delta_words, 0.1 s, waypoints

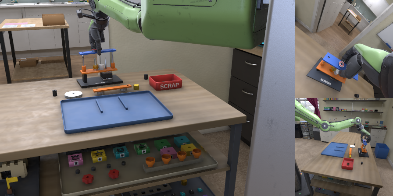R -199 251 1193, 6 100 3, -37 -1 93, 27, tips 15 25 124, 24 66 126, 6 67 125, -10 42 56. Base. Camera 1245, 0 36 93, 100 1 0

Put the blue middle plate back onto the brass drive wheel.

R down 2 away 1 tipaway 0 close 14t501512497i499493498m499494498r500500500 B500500500
